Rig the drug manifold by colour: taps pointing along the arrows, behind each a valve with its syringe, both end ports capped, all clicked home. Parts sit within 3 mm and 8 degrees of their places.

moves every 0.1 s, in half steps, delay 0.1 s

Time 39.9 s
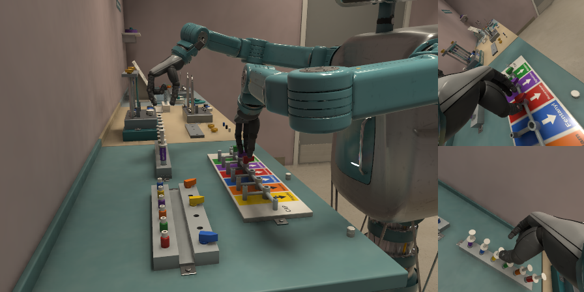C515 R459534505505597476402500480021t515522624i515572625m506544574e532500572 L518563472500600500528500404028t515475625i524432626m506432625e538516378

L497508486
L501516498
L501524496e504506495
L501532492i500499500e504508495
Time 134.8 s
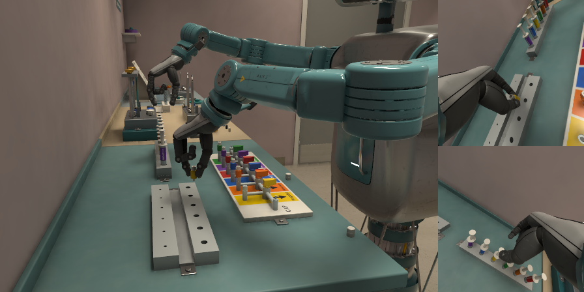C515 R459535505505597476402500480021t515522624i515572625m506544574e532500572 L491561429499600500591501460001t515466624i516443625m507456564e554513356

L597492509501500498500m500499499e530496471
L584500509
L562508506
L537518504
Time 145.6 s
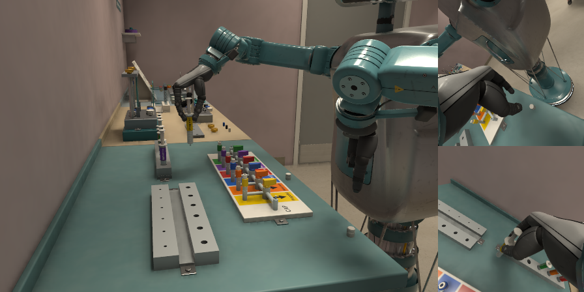C515 R484539469503597475402499481003t516534624i516560625m506545562e525498557 L562554397500600500468500405016t515475625i516431625m506457574e608508334

R564492415t502516495i503484494
R564492415t502518493i503481492
R564492415t501511496i501488496
R564494415t501513496i501486495e490484415
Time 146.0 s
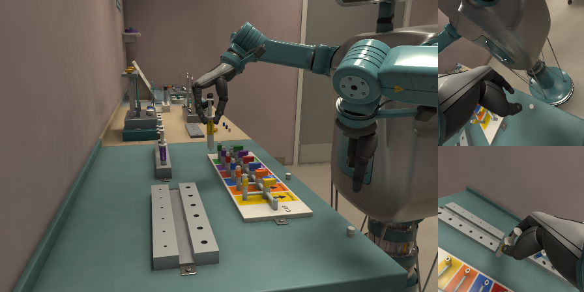C515 R498538451503597474402498481003t516535624i517560625m506545562e521495542 L562555397500600500468500405016t515475625i516431625m506457574e608508334

R564494417497500501500t502516495i502484494e495482417
R559500424t502519494i503481493
R551506434t502521492i504479491
R534516455t502519493i503480492
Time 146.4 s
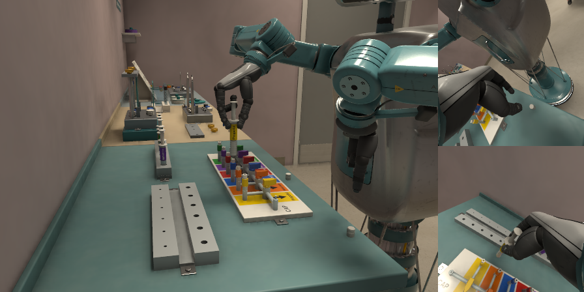C515 R511538435502596473402497481003t516535624i517560625m506545562e521493525 L562555397500600500468500405016t515475625i516431625m506457574e608508334

R517522477t501511496i501487495
R505516493t502509497i499488496
hold
Ri502489497
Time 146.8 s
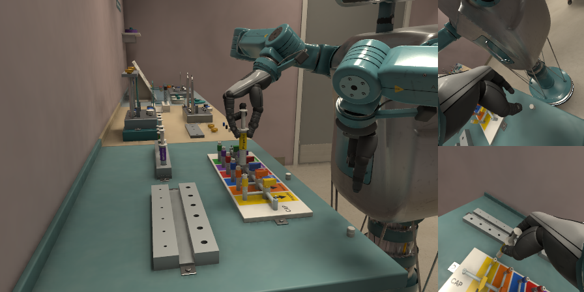C515 R513541432502596473402497481004t516534624i516560625m506545562e521495521 L562555397500600500468500405016t515475625i516431625m506457574e608508334

hold
hold
hold
Rt501516495i502483494
Rt501518494i502482493
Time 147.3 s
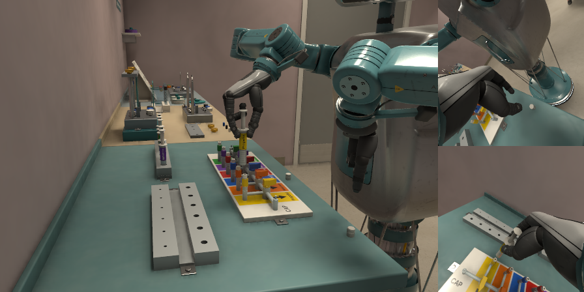C515 R513541432502596473402497481004t516534624i516560625m506545562e521495521 L562555397500600500468500405016t515475625i516431625m506457574e608508334

Rt502519493i503481492
hold
hold
R506508500499500504500
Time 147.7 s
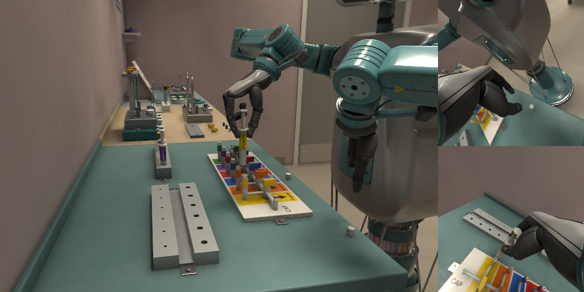C515 R513541432502596473402497481003t516535624i517559625m506545562e521495521 L562555397500600500468500405016t515475625i516431625m506457574e608508334

R512518502496500505500
R510518502
R502514501
R500514500
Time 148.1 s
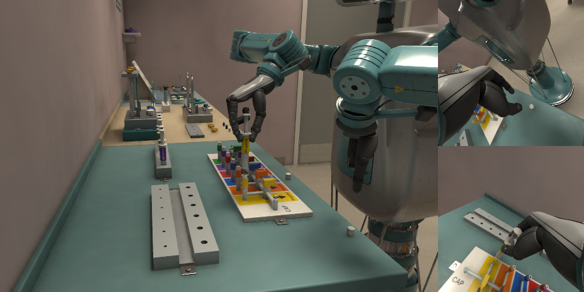C515 R514544432500596471402495481003t516535624i517559625m506545562e520497522 L562555397500600500468500405016t515475625i516431625m506457574e608508334

R501514498
R501508498
hold
hold
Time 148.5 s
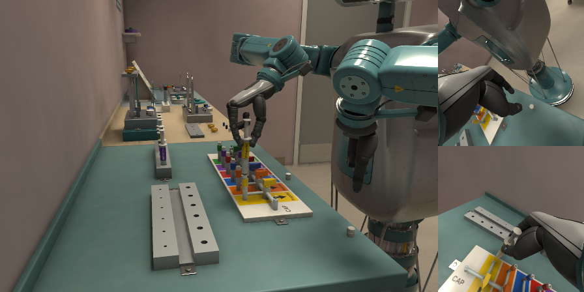C515 R514546432500596472402495481003t516535624i517559625m506545562e520498521 L562555397500600500468500405016t515475625i516431625m506457574e608508334

R500506500t502520493i502479492
R500512500i503479491
R500514500
R501516503t503525490i505475489
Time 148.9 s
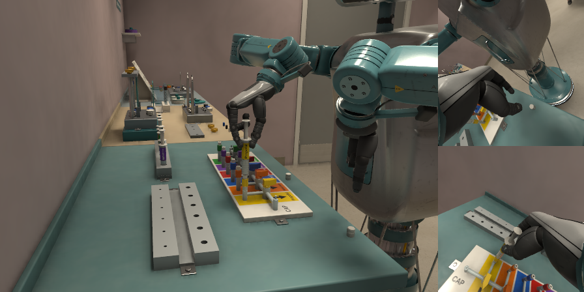C515 R514546432500596471402494481002t517535624i517559625m506545562e520499521 L562554397500600500468500405016t515475625i516431625m506457574e608508334

R499520502t502529487i503470485e500500500
R500522500t503533484i504467482e500504496
R500524500t505537481i507463479e500508496
R500526500t505540477i509460475
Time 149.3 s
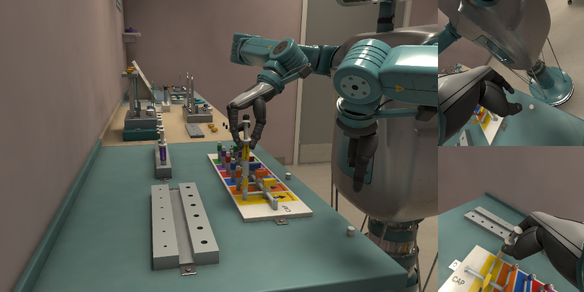C515 R515547432500596470402494481001t517536623i516559625m506545562e520498521 L562555397500600500468500405016t515475625i516431625m506457574e608508334

R501528503t505541475i509459473
R501530503
hold
hold
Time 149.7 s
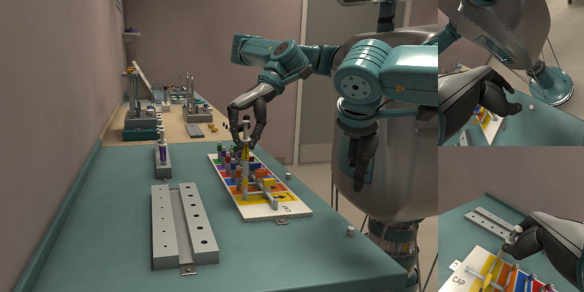C515 R515547432499595470402493481000t517538622i516561625m506545562e520498522 L562555397500600500468500405016t515475625i516431625m506457574e608508334

R501520503t503531484i507465482
R503512503t501511496i502487496
R504506501t500499500i500500501
R502500501t500499500i500501500
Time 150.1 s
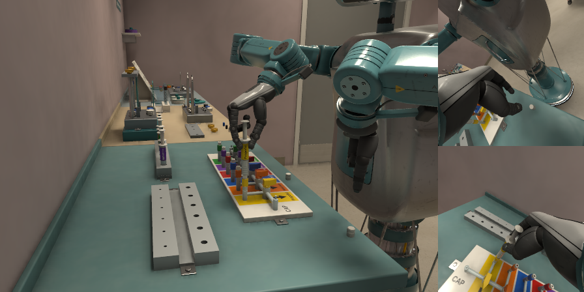C515 R515547432499596471402494481001t517537623i516562625m506545562e520498522 L562555397500600500468500405016t515475625i516431625m506457574e608508334

R502498501t500499500i500501500
R500496500t500498500i500501499
R500496500t500493500i500505499m500500502
R499496504t499485501i500511500
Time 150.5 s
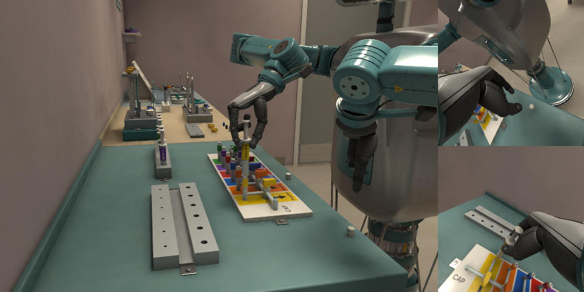C515 R515547432500596472402495481005t517535623i516564625m506545562e520498521 L562555397500600500468500405016t515475625i516431625m506457574e608508334

R497498520t499488501i500509500m500498507
R491500540i500504500m500498508
R476500568m500499508
R462500588m500500505e503498600
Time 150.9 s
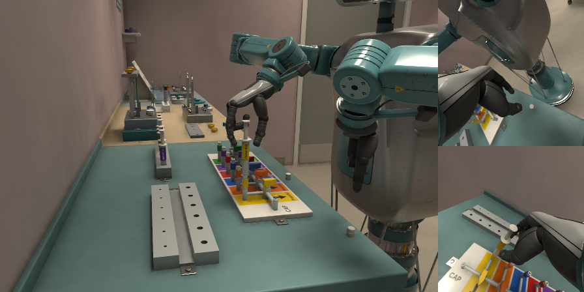C515 R514546438500596471402494481021t516522624i516573625m506543570e520498530 L562555397500600500468500405016t515475625i516431625m506457574e608508334

R448498598503500499500e511496607
R439496597e518498603
R435494593
R435494593501500498500
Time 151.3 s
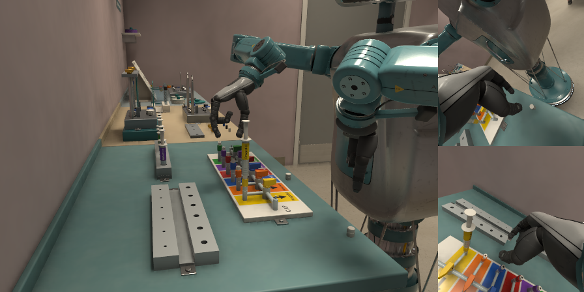C515 R502546458500596472402495481022t516521624i516573625m506543574e523498552 L562555397500600500468500405016t515475625i516431625m506457574e608508334

R434496595503500499500
R432496594503500499500e535504576
R432496594e537498566
R432494594501500498500e535504559
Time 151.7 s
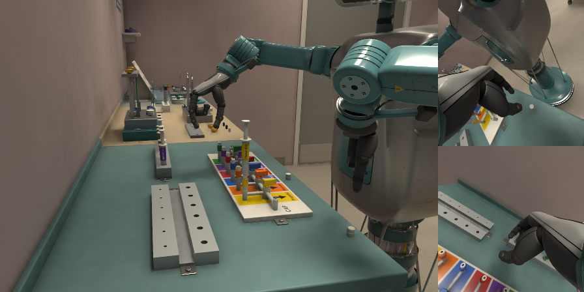C515 R488545478502596473402496481022t516521624i516573625m506543574e531499569 L562555397500600500468500405016t515475625i516431625m506457574e608508334

R434494595503500499500e533506549
R435496593503500499500e528506539
R433496592e525504531
R434498595503500499500
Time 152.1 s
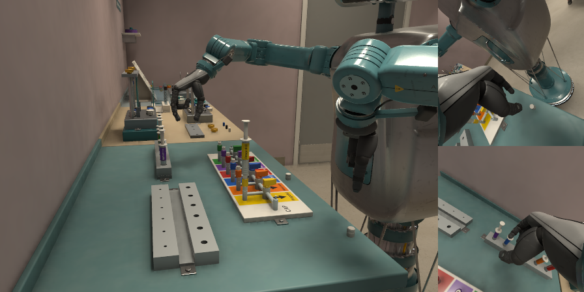C515 R474543498503597474402498481022t516521624i516573625m506543574e537500578 L562554397500600500468500405016t515475625i516431625m506457574e608508334

R434496595
R433496592
R436498589503500499500
R443504583
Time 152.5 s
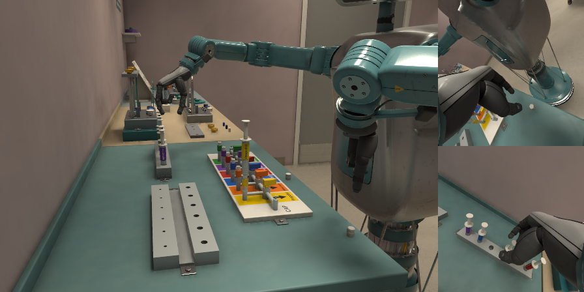C515 R460543518504597475402499481022t516521624i516573625m506543574e539502580 L562555397500600500468500405016t515475625i516431625m506457574e608508334

R458518559
R474536535
R488560515e498518499
R497578503
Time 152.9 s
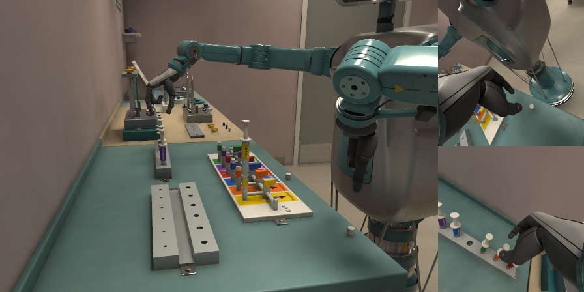C515 R452548529504597476402499481022t516521624i516573625m506543574e538506580 L562555397500600500468500405016t515475625i516431625m506457574e608508334

R500574500
R500554500
R501528498
R501510498
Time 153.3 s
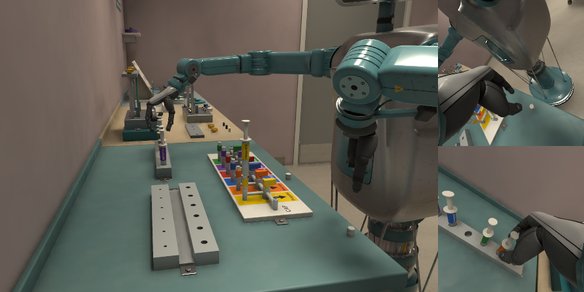C515 R452561530504597476402499481022t516521624i516573625m506543574e538510580 L562555397500600500468500405016t515475625i516431625m506457574e608508334

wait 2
Rt500502500i500498500
Rt500504500i500496500
hold
Rt499503500i499496500
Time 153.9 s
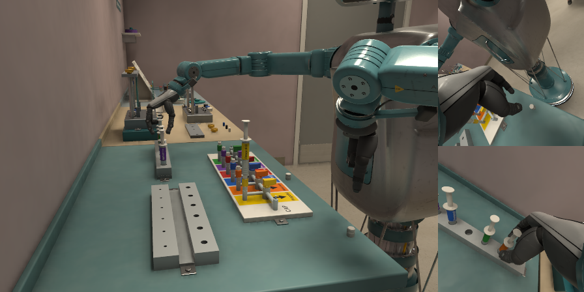C515 R452562529504597476402499481018t516524624i516571625m506543574e538510580 L562555397500600500468500405016t515475625i516431625m506457574e608508334

Rt499503500i499496500
Ri500496500
Rt500503500i500495500
Rt500503500i500495500
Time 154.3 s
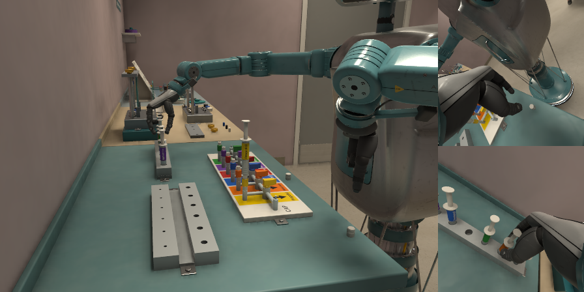C515 R452562529504597476402499481013t515527624i515566625m506543574e538510580 L562555397500600500468500405016t515475625i516431625m506457574e608508334

Ri500495500
Rt500503500i500495500
Rt500503500i500495500
Rt500503500i501495500
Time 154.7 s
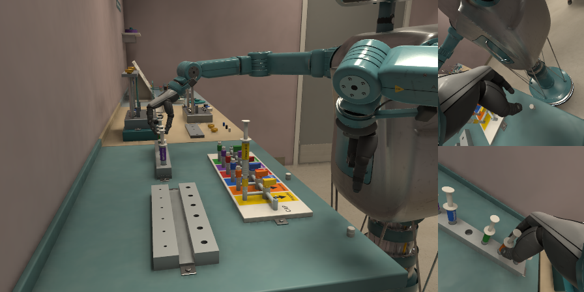C515 R452562529504597476402499481007t515530624i515561626m506543574e538510580 L562555397500600500468500405016t515475625i516431625m506457574e608508334

Rt500499500i500499499
Rt501509497i502490496m500500499
Rt502520493i503481492m500500497
Rt503526490i505475489
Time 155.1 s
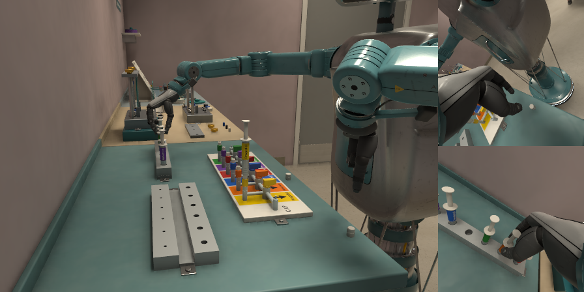C515 R452562529504597476402499481005t515531624i516558625m506543573e538510580 L562555397500600500468500405016t515475625i516431625m506457574e608508334

Rm500500497
Rm500500497
R502496501m500500497
R502482501m500500497
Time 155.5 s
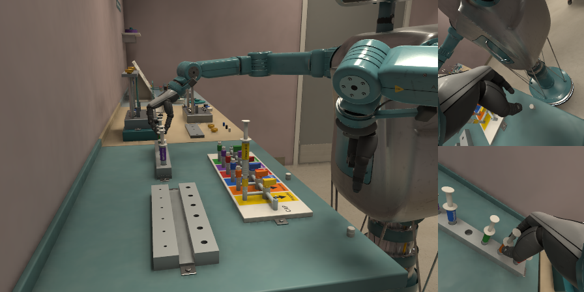C515 R452562529504597476402499481003t515533623i516557625m506543569e538510580 L562555397500600500468500405016t515475625i516431625m506457574e608508334

R502464501
R504446501m500500497
R510438502
R526452504
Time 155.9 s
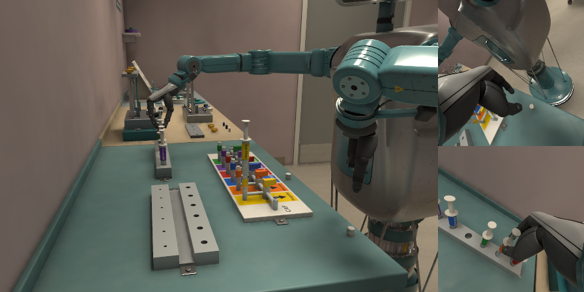C515 R452554530504597476402499481003t515533623i516557625m506544566e539507581 L562555397500600500468500405016t515475625i516431625m506457574e608508334

R544474502m500501498e531484531
R555486485e530486529
R558490460e521490519
R557490434e510492508 L500500500
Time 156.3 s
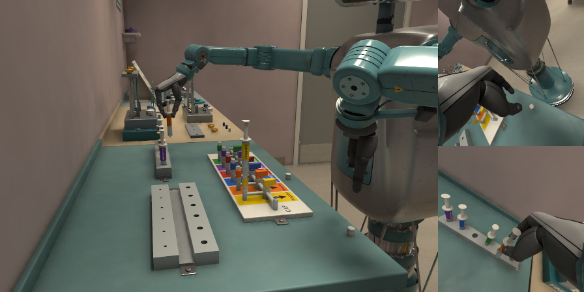C515 R462548528504597476402499481003t515533623i516557625m507545564e544504586 L562554397500600500468500405016t515475625i516431625m506457574e608508334

R557490417498500499500e497490497
R555488407
R554486405
R554486405499500502500
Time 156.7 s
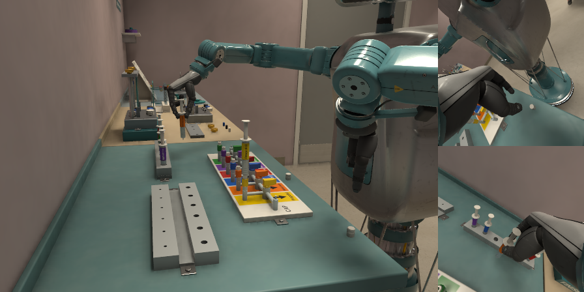C515 R474545510503597475402499481003t515533623i516557625m507545564e542502583 L562555397500600500468500405016t515475625i516431625m506457574e607508334

R553486407
R555486407e465482457
R555488407498500499500e464478450
R553488407
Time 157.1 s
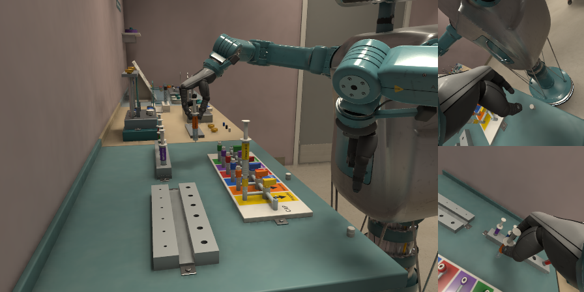C515 R485542490502597475402497481003t515533623i516557625m507545564e534499574 L562555397500600500468500405016t515475625i516431625m506457574e607508334

R553486407497500501500
R553486407
R553488407e465476418
R554486405
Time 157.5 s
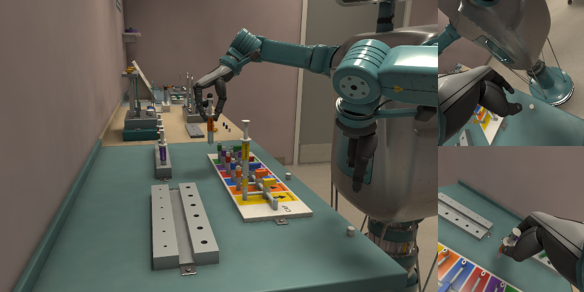C515 R497540470502597474402497481003t515533623i516557625m507545564e526495559 L562555397500600500468500405016t515475625i516431625m506457574e607508334

R555488407
R549492416497500501500
R541500428
R527512451
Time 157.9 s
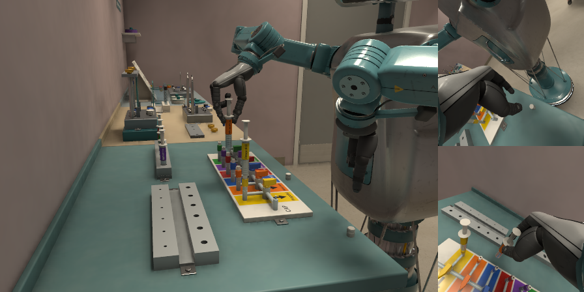C515 R507538451501596473402496481003t515533623i516557625m507545564e522492540 L562555397500600500468500405016t515475625i516431625m506457574e607508334

R514520473
R505516491
hold
hold
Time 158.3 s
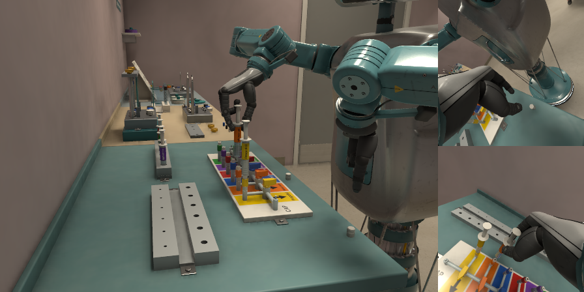C515 R510541446501596473402496481003t515533623i516557625m507545564e521493536 L562555397500600500468500405016t515475625i516431625m506457574e607508334

hold
R504508501
R506516502e500500500
R504518501499500502500
R502514501
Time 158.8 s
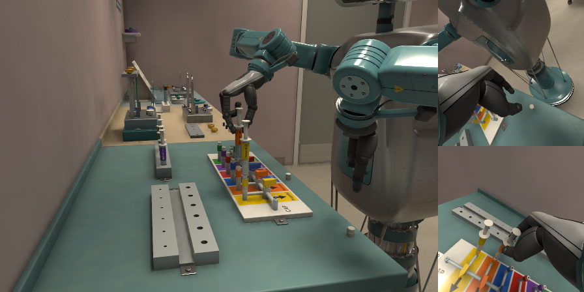C515 R511543446501596473402496481003t515533623i516557625m507545564e521494536 L562555397500600500468500405016t515475625i516431625m506457574e607508334

R502514501t505523491m500500499
R500512500
R500508500
hold
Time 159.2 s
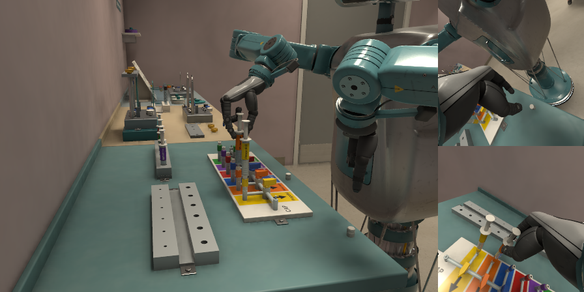C515 R511545446500596473402495481003t516533623i516557625m507545563e520495536 L562555397500600500468500405016t515475625i516431625m506457574e608508334

hold
hold
R500506500t503531486i506470484
R500510500t504533484i507468482
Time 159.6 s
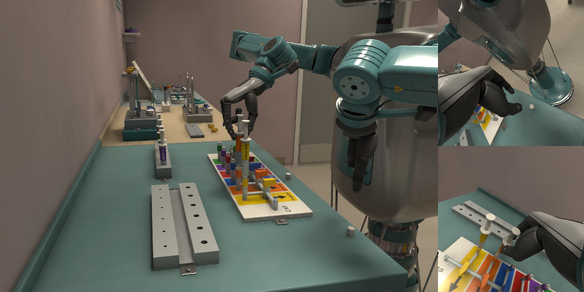C515 R511546447500596473402495481003t517533623i516557625m507545563e520496536 L562555397500600500468500405016t515475625i516431625m506457574e608508334

R502512501t504534484i507466481
R502516501
R502520501
R502522501
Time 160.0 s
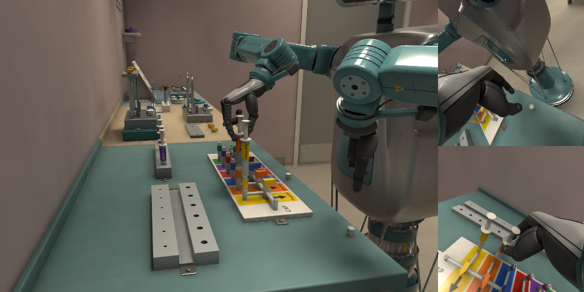C515 R511546446500596472402494481002t517534623i516557625m507545563e520496536 L562554397500600500468500405016t515475625i516431625m506457574e608508334

R501524503
R501528503
R502528501
R502528501
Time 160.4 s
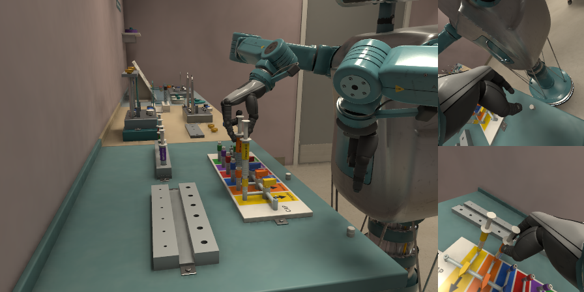C515 R511547446499596471402494481002t517534623i516557625m507545563e520497537 L562555397500600500468500405016t515475625i516431625m506457574e607508334

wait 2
R501520503t501518494i503481493
R500512504t499500500i500499500
R499506504t500499500i500501500
R499500502t500498500i500501500
